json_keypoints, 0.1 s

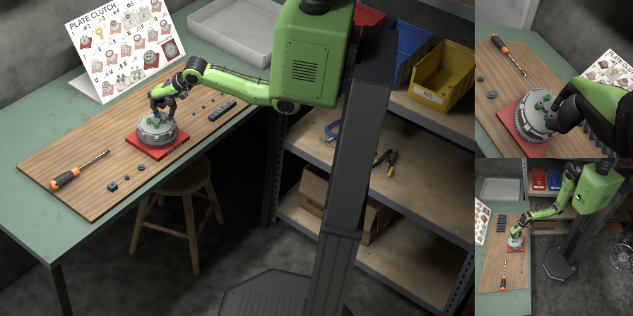R 496 -197 971, 0 0 -100, 99 -12 0, 12, tips 15 28 124, 16 65 126, 7 45 75, -10 41 67. Base. Camera -66 1321 2317, 15 -71 -69, -97 -24 4
{"arm": {"points": [496.1, -196.7, 1091.2, 480.0, -194.6, 971.3, 511.7, -198.6, 971.2], "thumb": [15.0, 28.1, 124.3], "index": [15.8, 65.0, 125.8], "middle": [6.8, 45.1, 75.4], "ring": [-9.9, 41.1, 66.9]}, "base": [0.0, 0.0, 0.000]}

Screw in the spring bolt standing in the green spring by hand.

{"arm": {"points": [496.0, -196.7, 1091.5, 482.5, -195.0, 971.5, 509.3, -198.4, 971.5], "thumb": [2.0, 33.1, 124.3], "index": [28.8, 61.0, 125.8], "middle": [6.8, 45.1, 75.5], "ring": [-9.9, 41.2, 66.2]}}
